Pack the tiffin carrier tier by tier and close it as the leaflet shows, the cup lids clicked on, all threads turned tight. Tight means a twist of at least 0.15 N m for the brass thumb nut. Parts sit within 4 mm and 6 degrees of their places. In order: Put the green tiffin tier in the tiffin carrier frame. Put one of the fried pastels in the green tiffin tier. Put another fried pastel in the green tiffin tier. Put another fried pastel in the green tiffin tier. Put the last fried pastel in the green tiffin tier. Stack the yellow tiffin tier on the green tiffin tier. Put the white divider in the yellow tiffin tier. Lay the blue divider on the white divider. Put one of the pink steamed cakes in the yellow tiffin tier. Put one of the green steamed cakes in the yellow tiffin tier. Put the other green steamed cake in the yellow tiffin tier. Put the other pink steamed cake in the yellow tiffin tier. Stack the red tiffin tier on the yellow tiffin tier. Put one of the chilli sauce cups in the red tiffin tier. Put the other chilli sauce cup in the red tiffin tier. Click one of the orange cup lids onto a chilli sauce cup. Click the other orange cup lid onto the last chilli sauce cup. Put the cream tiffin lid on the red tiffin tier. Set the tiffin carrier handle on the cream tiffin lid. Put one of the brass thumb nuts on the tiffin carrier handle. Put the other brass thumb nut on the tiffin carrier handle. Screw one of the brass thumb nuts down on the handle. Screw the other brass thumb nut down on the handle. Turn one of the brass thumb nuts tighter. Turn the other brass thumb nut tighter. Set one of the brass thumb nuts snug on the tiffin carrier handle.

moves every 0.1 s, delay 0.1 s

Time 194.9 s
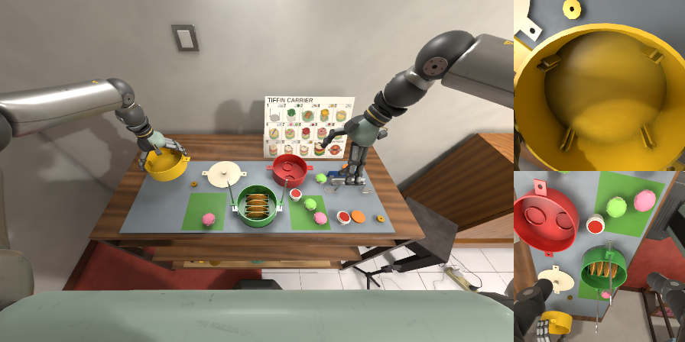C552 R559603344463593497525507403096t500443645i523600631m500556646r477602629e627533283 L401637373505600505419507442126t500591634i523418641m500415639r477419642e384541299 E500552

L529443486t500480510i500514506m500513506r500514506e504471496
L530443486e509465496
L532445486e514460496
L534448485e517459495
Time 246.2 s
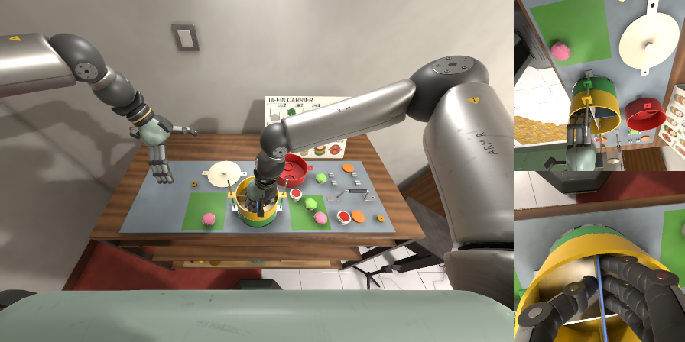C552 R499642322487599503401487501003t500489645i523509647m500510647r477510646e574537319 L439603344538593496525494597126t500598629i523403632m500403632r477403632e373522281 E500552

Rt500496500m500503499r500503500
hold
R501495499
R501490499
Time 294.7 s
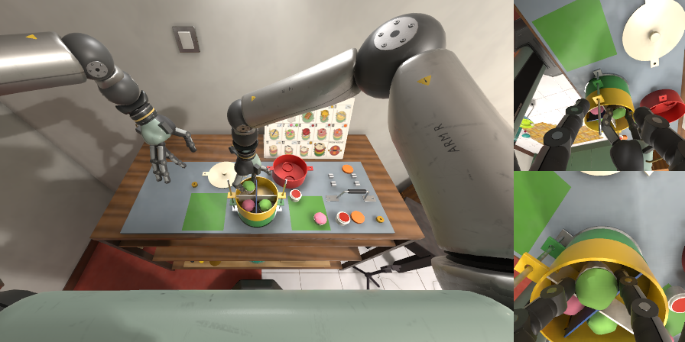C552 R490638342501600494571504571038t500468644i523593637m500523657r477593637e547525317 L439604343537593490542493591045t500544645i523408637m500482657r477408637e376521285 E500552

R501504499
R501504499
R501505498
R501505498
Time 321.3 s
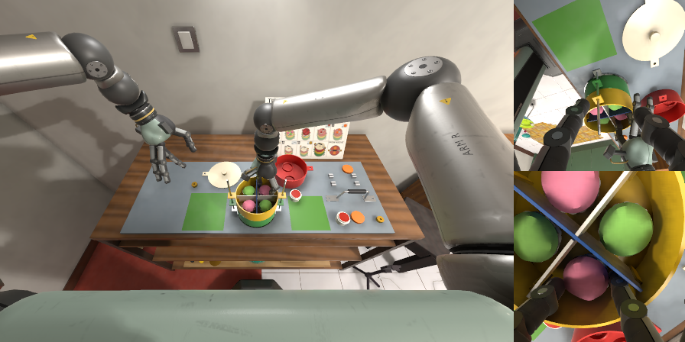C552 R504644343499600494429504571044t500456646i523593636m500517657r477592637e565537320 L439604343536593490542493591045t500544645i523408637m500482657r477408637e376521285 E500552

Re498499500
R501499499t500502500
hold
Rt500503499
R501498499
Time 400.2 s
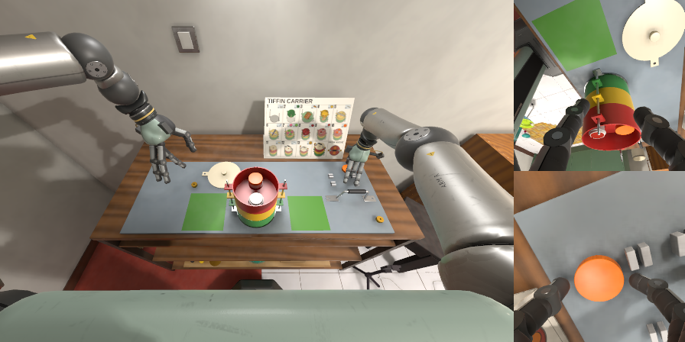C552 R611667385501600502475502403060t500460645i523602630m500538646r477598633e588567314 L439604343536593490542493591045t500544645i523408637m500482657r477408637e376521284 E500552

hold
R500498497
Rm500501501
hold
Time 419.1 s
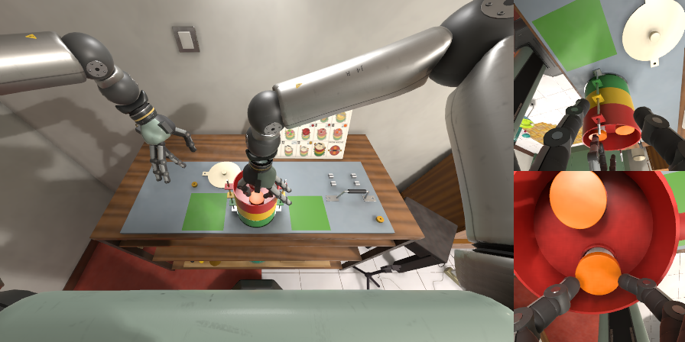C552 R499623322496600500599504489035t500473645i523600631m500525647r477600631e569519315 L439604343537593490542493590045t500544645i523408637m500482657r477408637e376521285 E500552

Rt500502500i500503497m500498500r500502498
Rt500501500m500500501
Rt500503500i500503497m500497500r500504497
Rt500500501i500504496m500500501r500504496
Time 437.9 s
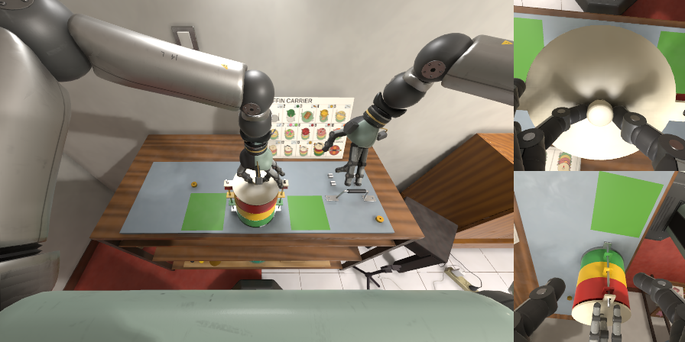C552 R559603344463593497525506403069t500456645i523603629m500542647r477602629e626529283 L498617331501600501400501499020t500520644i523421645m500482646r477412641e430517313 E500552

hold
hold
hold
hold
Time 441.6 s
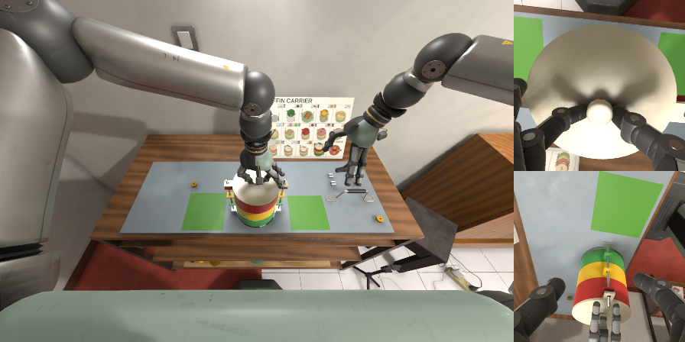C552 R559603344463593497525506403069t500456645i523603629m500542647r477602629e626529283 L498618331500600500400500497020t500520644i523422645m500482646r477412641e430518313 E500552

L498499500500501500500
hold
L498500499
L499501499
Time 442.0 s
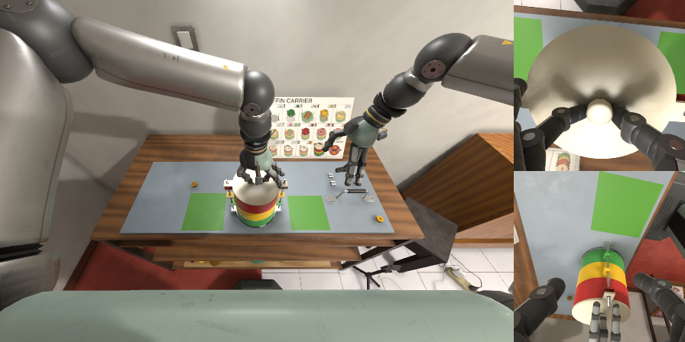C552 R559603344463593497525506403069t500456645i523603629m500542647r477602629e626529283 L497618331500600500400500498020t500520644i523422645m500482646r477412641e430518313 E500552

L499501499
L499501498
L499501498
hold
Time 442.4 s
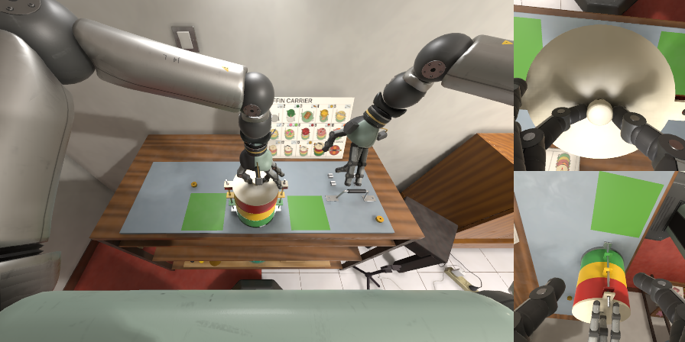C552 R559603344463593497525506403069t500456645i523603629m500542647r477602629e626529283 L497618331500600500400500498020t500520644i523422645m500482646r477412641e430518314 E500552

hold
L499501499t500495499m500508498
Lt500499500m500501500
Lt500501500m500499500
hold
Lt500501500m500499500
Lt500501500m500499500
Lt500505500m500496500
Lt500508500i500489494m500492500r500493495
Lt500510500i500484490m500491500r500494496
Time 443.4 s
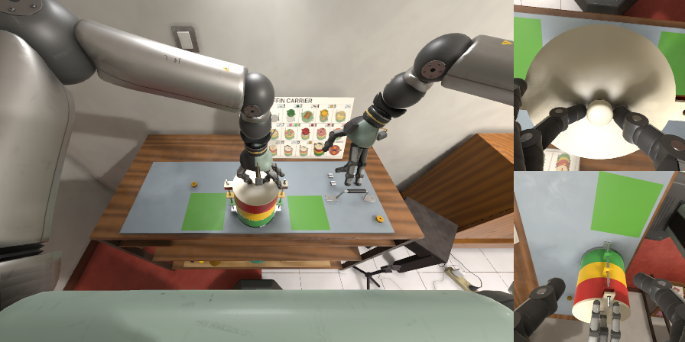C552 R559603344463593497525506403069t500456645i523603629m500542647r477602629e626529283 L497619331500600500400500498026t500523644i523422645m500479646r477412641e430518314 E500552

Lt500509500i500483489m500491500r500490492
Lt500507500i500487491r500494495
Li500488491m500496501r500491492
Lt500498500i500493494m500503500
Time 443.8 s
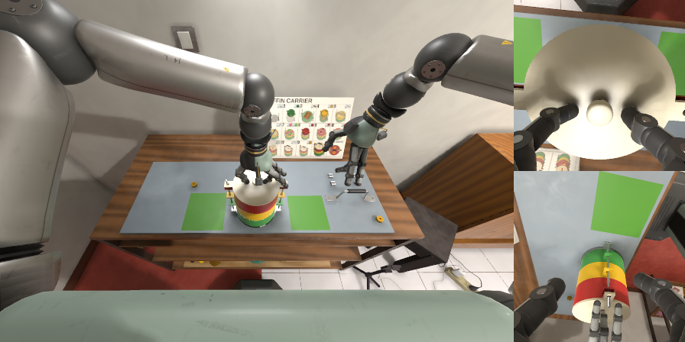C552 R559603344463593497525506403069t500456645i523603629m500542647r477602629e626529283 L497619331500600500400500498043t500532644i523404634m500471646r477406636e430518314 E500552

Lt500486497i500499500m500520495r500494495
Lt500473492i500505504m500537485r500498499
Lt500467487i500506505m500543476r500503502
L498498499t500506502i500498498m500487504r500496497
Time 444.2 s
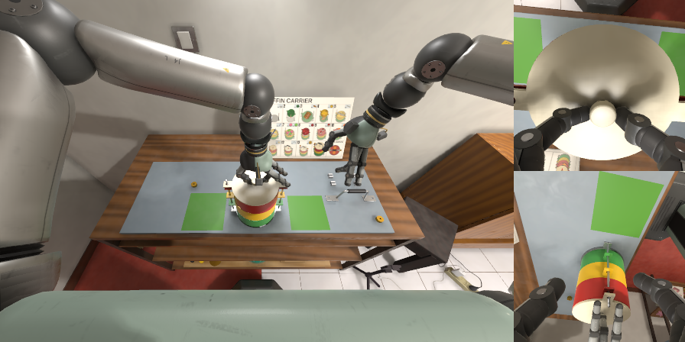C552 R559603344463593497525506403069t500456645i523603629m500542647r477602629e626529283 L497619331500600500400500498019t500522643i523402633m500485643r477403634e430518314 E500552

L498493499t500508503i500492493m500484505r500494495
L499488499t500509503m500482505
L499484498t500506502m500490502
L499483499t500501500i500497497m500499500
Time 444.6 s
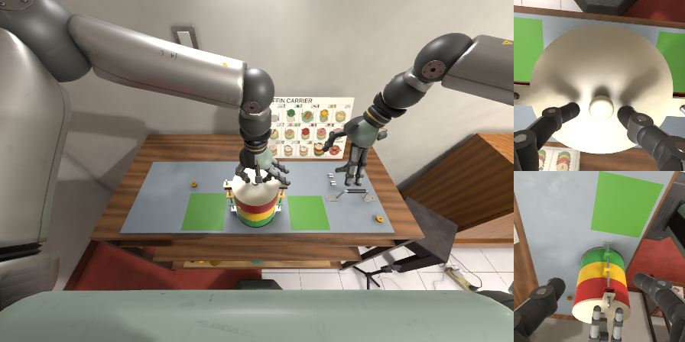C552 R559603344463593497525506403069t500456645i523603629m500542647r477602629e626529283 L497616331500600500400500498041t500529645i523399631m500470648r477398630e430517313 E500552

L499485499m500504499
L499489499
L499494499i500497497
hold
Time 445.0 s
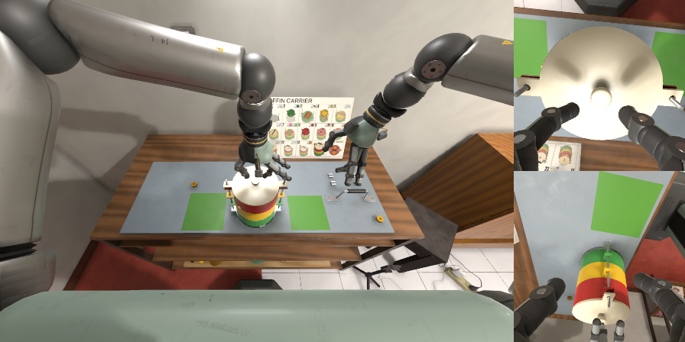C552 R559603344463593497525506403069t500456645i523603629m500542647r477602629e626529283 L497610331500600500400500498039t500529645i523400631m500472647r477398630e429514312 E500552

hold
hold
hold
L500500498
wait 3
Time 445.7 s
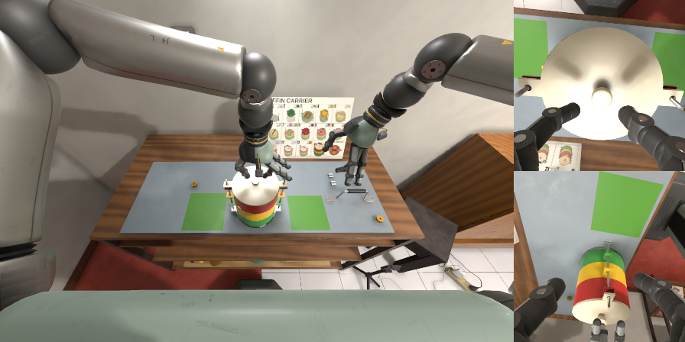C552 R559603344463593497525506403069t500456645i523603629m500542647r477602629e626529283 L498610331500600500400500498038t500529645i523400631m500473647r477398630e429514312 E500552

Rt500499501i500499501m500501500r500499501
Rt500492502i500494505m500508501r500494505
Rt500482503i500485511m500519502r500484512 L499499499
Rt500474500i500477514m500522501r500476515
Rt500476498i500478512m500520499r500477513
Ri500485507m500515497
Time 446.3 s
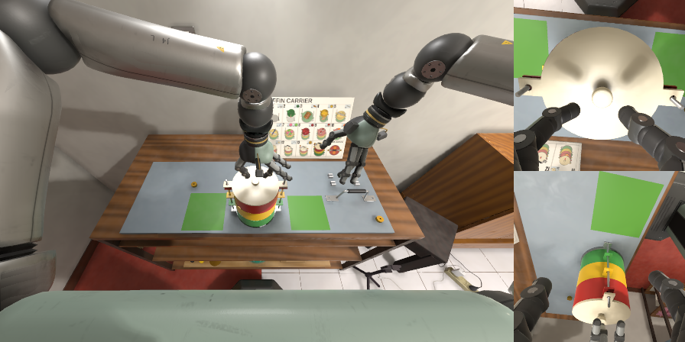C552 R559603344463593497525506403108t500436647i523585641m500562649r477585642e626529283 L498610331500600500400500498038t500529645i523400631m500473647r477398630e429514312 E500552

Rt500491498m500509498
Rt500496499m500505499
hold
R500500499t500502500i500496501m500496500r500497500 L497499499500502499500t500503500m500498500
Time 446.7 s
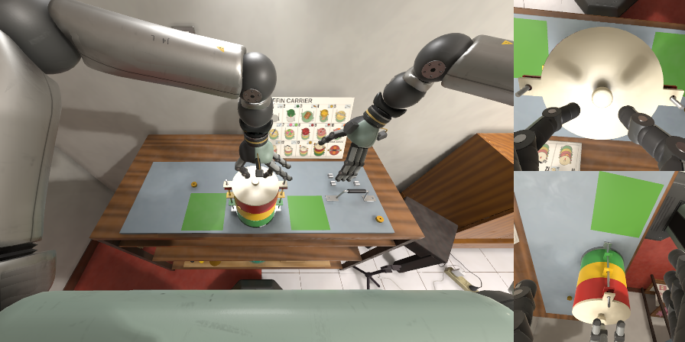C552 R559603344463593497525506403126t500425645i523575646m500574646r477574647e626529283 L498610331500600500400500498038t500529645i523400631m500473647r477398630e429514312 E500552

R504503499501501499500t500506500i500492501m500492500r500493500 L494497500501505498500t500506500m500494500
R510509498501502497500t500510500i500490501m500490500r500491500 L487495501501510498500t500509500m500491500
R517516498502504494500t500511500i500489500m500490500r500490500 L478491503501517497500t500511500m500489500
R525523498503506493500t500509500i500490500m500490500r500490500 L471488505501524495500t500512500m500489500e465492488
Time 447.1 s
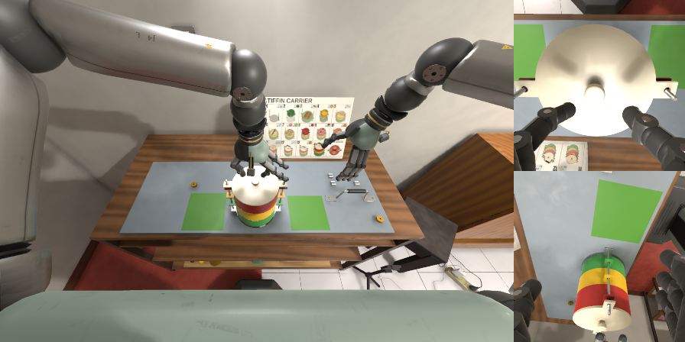C552 R562606344466594498523507403115t500432646i523566647m500564647r477566647e627530282 L494609332503600501401503510050t500534645i523400631m500467647r477398630e425513311 E500552

R533530498504507491500t500507500i500490500m500489500r500489500 L464486506501531493500e457491483
R537533498505508490500t500506500i500490500m500489500r500489500 L460487506502534493500
R539534498505508489500t500506500i500490500m500489500r500489500 L459491507503535493500
R540536499506508489500t500507499i500490500m500489500r500489500 L460495507504535493500t500501500
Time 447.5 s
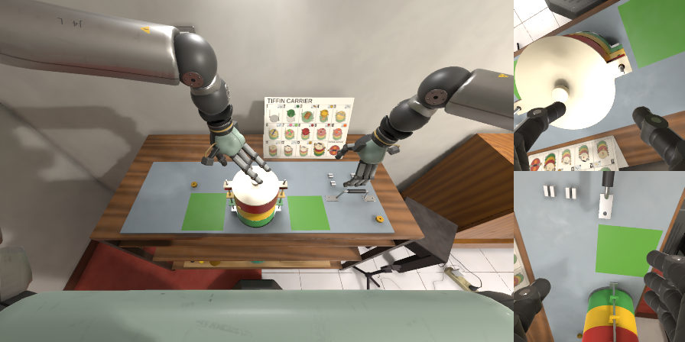C552 R578620344479597507514510401093t500441646i523553647m500552647r477553647e631535277 L479604335513599500416511553068t500544645i523399631m500458647r477398630e407510304 E500552

R540536499506509489500t500508499i500489500m500489500r500489500 L460498507505535493500
R537533498506508490500t500508499i500489500m500488500r500489500 L460500507506534493500e466505479
R532528499506507492500t500509500i500489500m500488500r500489500 L459501507507535493500e468505478
R525522499504506494500t500510500i500489500m500488500r500488500 L459500507509535492500
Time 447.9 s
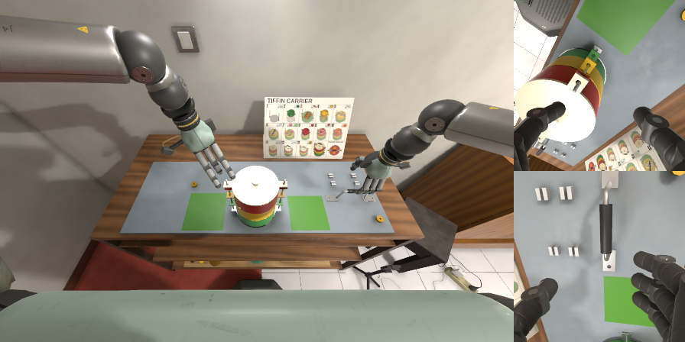C552 R595636344495598517504517402072t500449645i523541647m500538647r477540647e635542272 L462603339524597498455512589069t500544645i523399631m500458647r477398630e390512294 E500552

R516514499503504495500t500510500i500489500m500495500r500490500 L460501507510534492500e470516480
R508507499502502497500t500510500i500495500m500495500r500495500 L462502507510532493500e474520484
R503502498t500510500i500495500r500496500 L465502506509529494500e479521488
R501500499t500511500 L472502505508524495500
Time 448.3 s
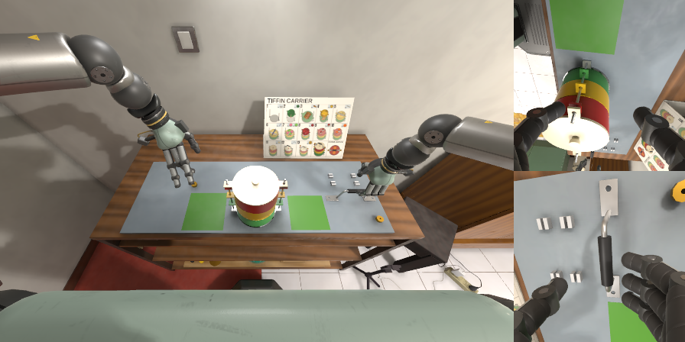C552 R602641344501598521500521402053t500459645i523531647m500530647r477530647e637544270 L446604342534594498504501600069t500544645i523399631m500458647r477398630e377518285 E500552

Rt500502499i500497499m500498499r500497499 L482501503505516497500
Rt500513497i500492498m500492498r500492498 L490500501503509498500
Rt500502500i500500499m500499500r500500499
Rt500502500i500501500r500501500
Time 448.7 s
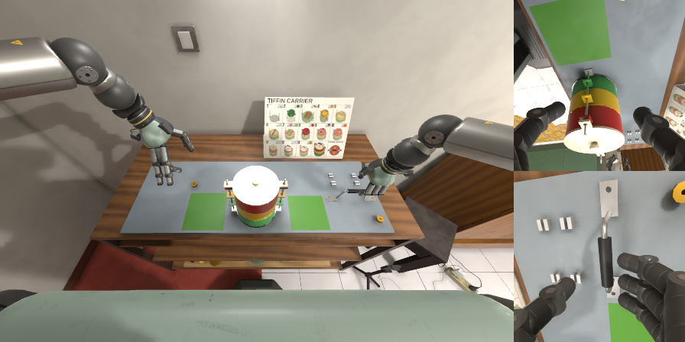C552 R602641344501598521500521402039t500469644i523525646m500525646r477525646e637545270 L438604343538592497524493597069t500544645i523399631m500458647r477398630e372522281 E500552

Rt500500501m500504501r500504501
hold
Rm500501500
hold
R501499499 L500499499
hold
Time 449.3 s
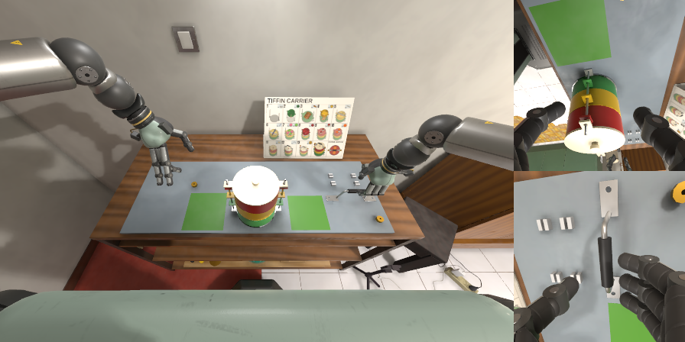C552 R602641344501598521500521402040t500470645i523527646m500528647r477528647e637545270 L439604343538593497524493597069t500544645i523399631m500458647r477398630e372522281 E500552

L500499499
L500499499
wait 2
R499505499
R499512499
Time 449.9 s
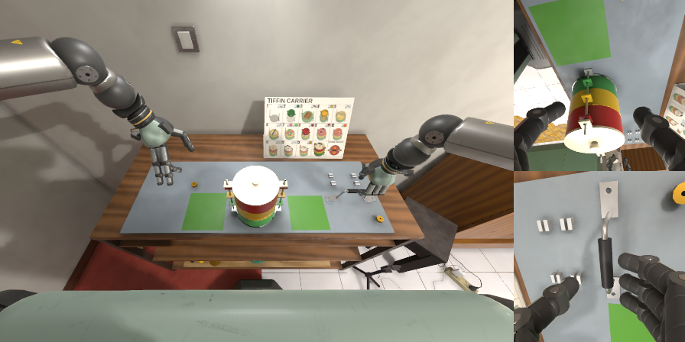C552 R603642344501598521500521402040t500470645i523527646m500528647r477528647e637545269 L439604344538593497524493597069t500544645i523399631m500458647r477398630e372522281 E500552

R499519499
R500525500
R500523500
R500516499
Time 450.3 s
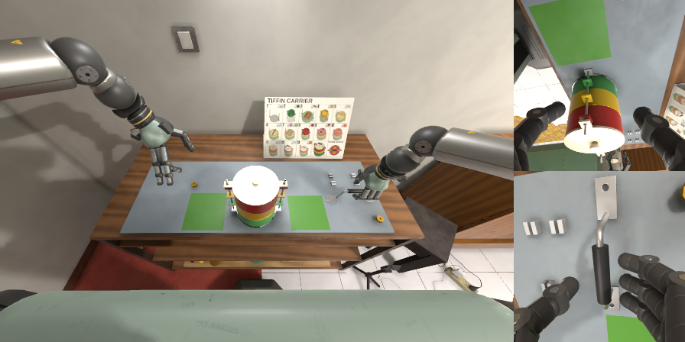C552 R603651344501598520500520402040t500470645i523527646m500528647r477528647e636547272 L439604344538593497524493597069t500544645i523399631m500458647r477398630e372522281 E500552

R499508498
hold
hold
hold
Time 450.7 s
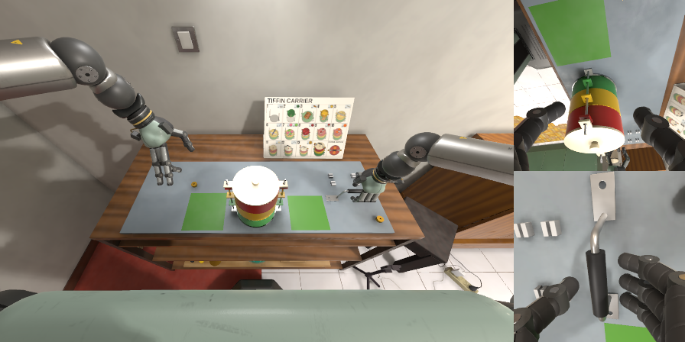C552 R602654344501598521500521402040t500470645i523527646m500528647r477528647e635549273 L439604344538593497524493597069t500544645i523399631m500458647r477398630e372522281 E500552

Rt500501500m500499500r500499500
Rt500504500i500496500m500495500r500495500
R500499499t500505500
Rt500505500i500496500m500495500r500495500
Rt500505500i500496500m500495500r500495500
Rt500505500i500496500m500495500r500495500
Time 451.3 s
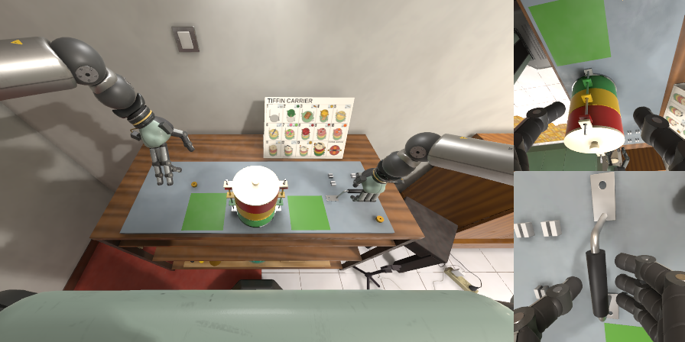C552 R602654344501598521500521402032t500474645i523524646m500523647r477523647e635549273 L439604344538593497524493597069t500544645i523399631m500458647r477398630e372522281 E500552

Rt500505500i500496500m500495500r500495500
Rt500505500i500496500m500495500r500495500
Rt500505500i500496500m500495500r500495500
Rt500505500i500496500m500495500r500495500
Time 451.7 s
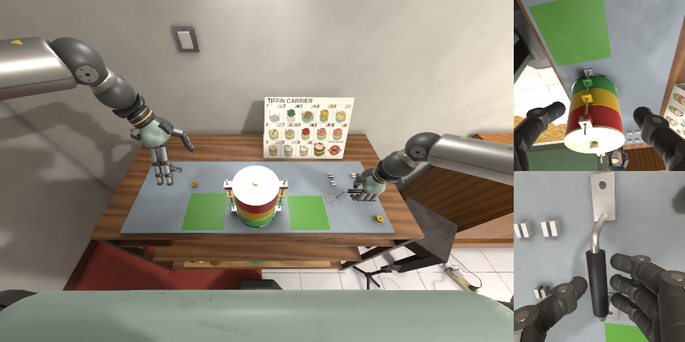C552 R602654344501598521500521402021t500479645i523519646m500518647r477518647e635549273 L439604344538593497524493597069t500544645i523399631m500458647r477398630e372522281 E500552

Rt500505500i500496500m500495500r500495500
Rt500499500i500496500m500499500r500499500
Rt500499500i500496501
Rt500502499i500501500m500498499r500498499
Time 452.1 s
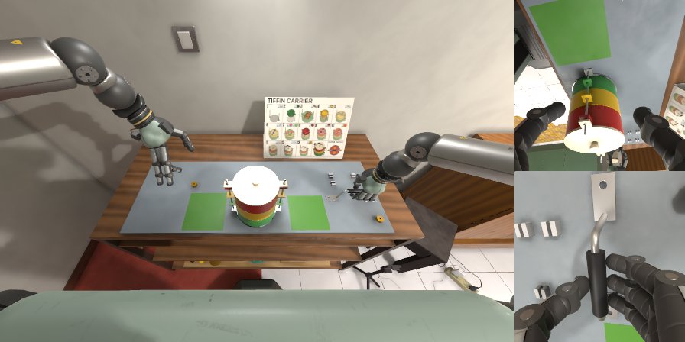C552 R602654344501598521500521402015t500482645i523515646m500515647r477514647e635549273 L439604344538593497524493597069t500544645i523399631m500458647r477398630e372522281 E500552

Rt500507498i500500499m500496499r500496499
Rt500510497i500499499m500495499r500495499
Rt500511496i500496498m500494498r500495498
hold
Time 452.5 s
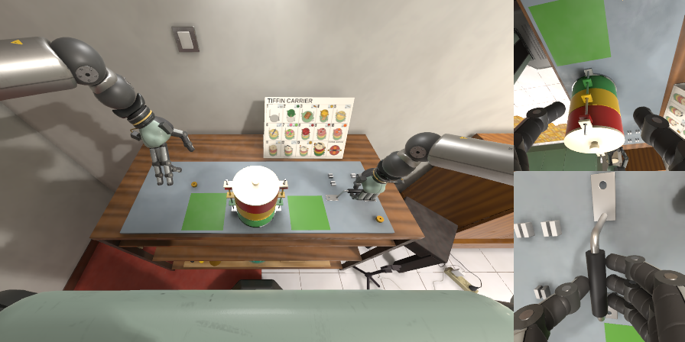C552 R602654344501598521500521402014t500482645i523515646m500514647r477514647e635549273 L439604344538593497524493597069t500544645i523399631m500458647r477398630e372522281 E500552

Rt500509497r500495498
hold
hold
R500493499
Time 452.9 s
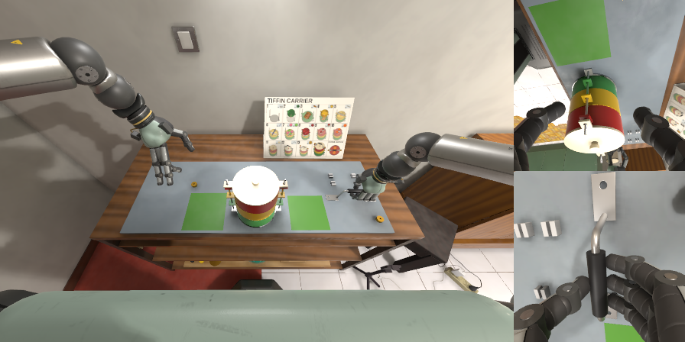C552 R602654344501598521500521402014t500483645i523515646m500514647r477514647e635549273 L439604344538593497524493597069t500544645i523399631m500458647r477398630e372522281 E500552

R499485499
R496475499
R491467498
R482459497
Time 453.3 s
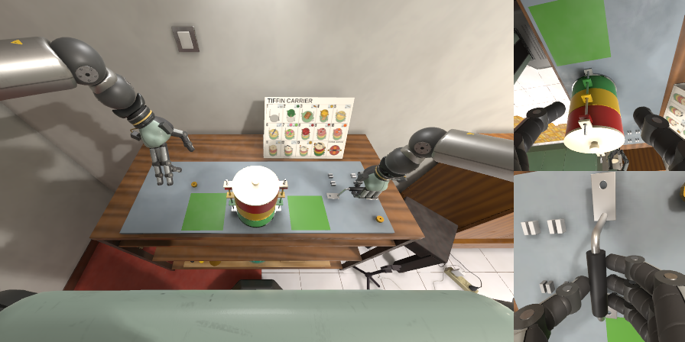C552 R602649344501598521500521402014t500483645i523515646m500514647r477514647e636547271 L439604344538593497524493597069t500544645i523399631m500458647r477398630e372522281 E500552

R474452496
R470449495
R469448495
R468447496e488472514
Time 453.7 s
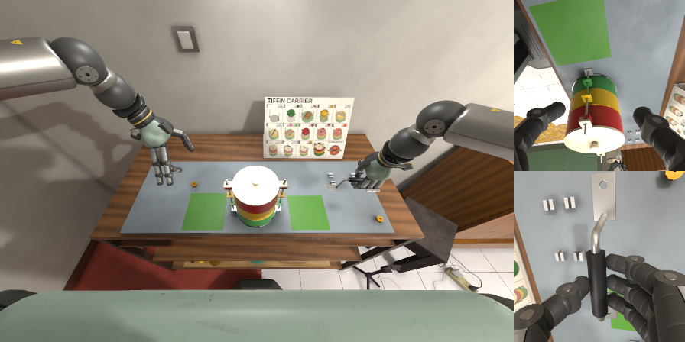C552 R592629343501598521500521402014t500483645i523515646m500514647r477514647e635541272 L439604344538593497524493597069t500544645i523399631m500458647r477398630e372522281 E500552

R467449496e484459514
R465450495e479453513
R461454494e476454513
R455464493e470456515
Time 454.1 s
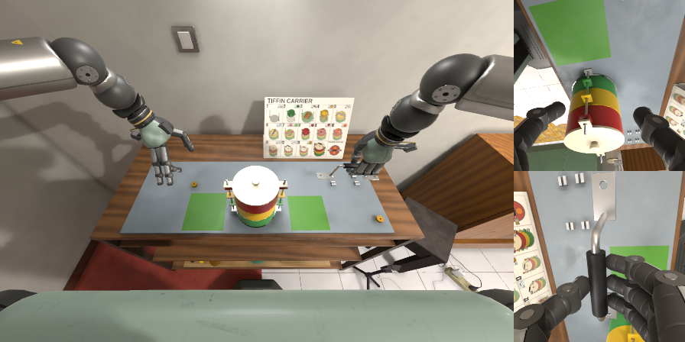C552 R578607341501598522500522402014t500483645i523515646m500514647r477514647e629526276 L439604344538593497524493597069t500544645i523399631m500458647r477398630e372522281 E500552

R448472493e465459519
R444484492e463471525
R441492492e460479529
R440498492499499501500e457484530
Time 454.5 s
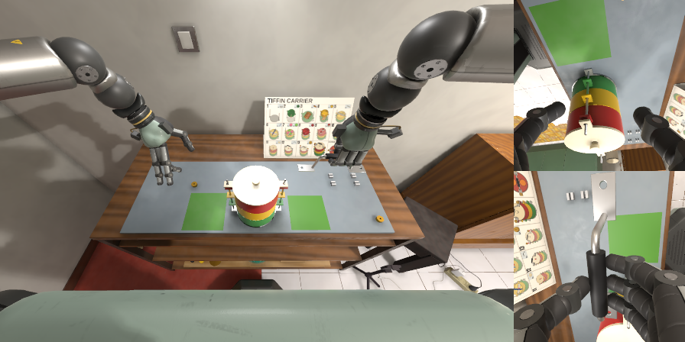C552 R556595339502598522500522402014t500483645i523515646m500514647r477514647e615509284 L439604344538593497524493597069t500544645i523399631m500458647r477398630e373522282 E500552

R441499492e455487528
R440499492e451490527
R441499491e450492524
R442499491e448494521
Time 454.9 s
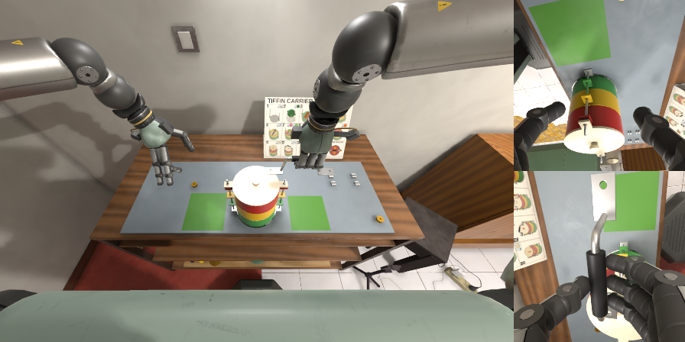C552 R530594335501598521500521402014t500483645i523515646m500514647r477514647e595502296 L439604343538593497524493597069t500544645i523399631m500458647r477398630e373522281 E500552

R443499492e448496518
R449502493e452500514 L501499499
R458504494e460502510
R476507496
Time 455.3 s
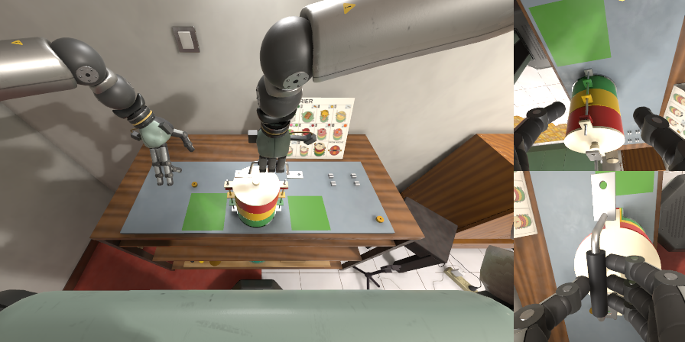C552 R505595332501598521500521402014t500483645i523515646m500514647r477514647e573500303 L439604344538592497524493597069t500544645i523399631m500458647r477398630e373522281 E500552

R492509498500500501500
R501507498
hold
R501499499
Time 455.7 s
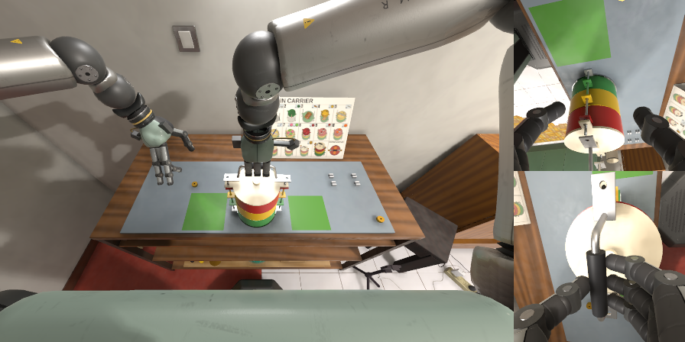C552 R498598331501598521500521402014t500483645i523515646m500514647r477514647e567502306 L439604344538592497524493597069t500544645i523399631m500458647r477398630e373522281 E500552

hold
hold
R500500498499499500500
R500501498499498500500
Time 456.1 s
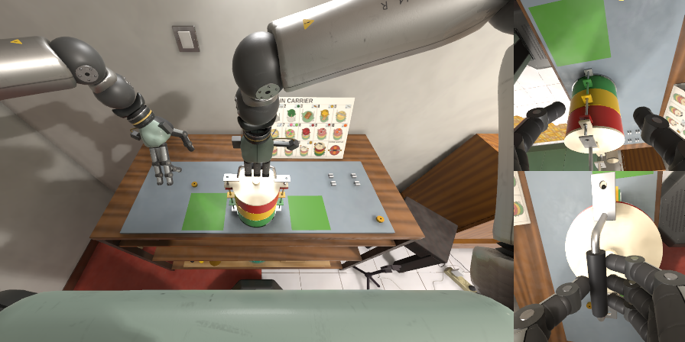C552 R498598331500598521500521402014t500483645i523515646m500514647r477514647e567502306 L439604344538592497524493597069t500544645i523399631m500458647r477398630e373522281 E500552

R500501499
hold
R501501499
R501503498
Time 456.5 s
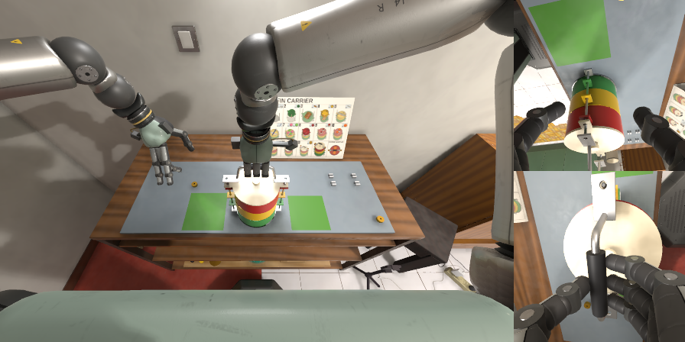C552 R498599331500598520502520402014t500483645i523515646m500514647r477514647e566502306 L439604344538592497524493597069t500544645i523399631m500458647r477398630e373522281 E500552

R501504498i500497499m500493497
R501504499
R502504499
R502504499
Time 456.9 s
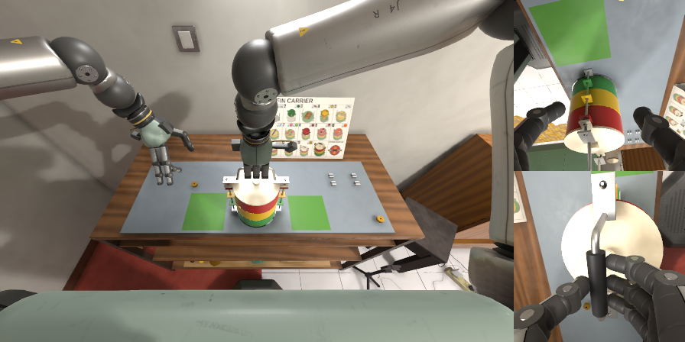C552 R498601331500598520502520402013t500483645i523515646m500514647r477514647e566503307 L439604344538592497524493597069t500544645i523399631m500458647r477398630e373522281 E500552

hold
hold
hold
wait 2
R502499498
